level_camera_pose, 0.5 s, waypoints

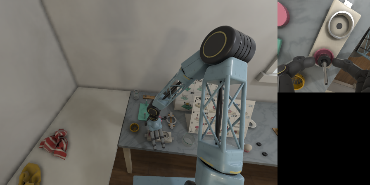R 105 863 483, 2 100 -5, 27 -6 -96, 41, tips 0 -33 158, 30 124 157, 0 31 160, -30 122 159. Base. Camera 1736, 0 68 73, 100 0 0
R526716371502600495527494404041t500500500i500500500m500500500r500500500 B500500500

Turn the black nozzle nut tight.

R526716371502600495527494404039t500502500i500499501m500498500r500504497
